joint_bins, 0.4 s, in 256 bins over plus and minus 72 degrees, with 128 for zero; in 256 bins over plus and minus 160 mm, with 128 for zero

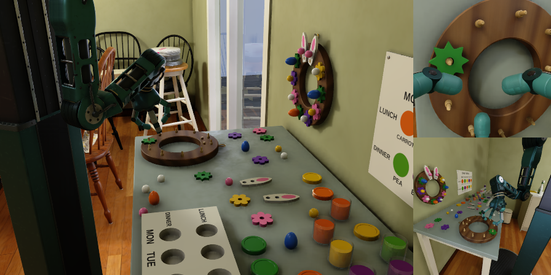R joints -73 -10 127 35 -112 75, 116 274 83, 17 29 -94, 98 9 20, 47, tips 0 -32 137, 27 16 137, -27 16 137. Torso joints 788. Base. Camera 710 -783 521, -34 86 -37, 93 36 -2

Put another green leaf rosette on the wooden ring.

136 118 134 94 128 61 81 128 128 128 128 128 128 128 128 128 128 128 128 128
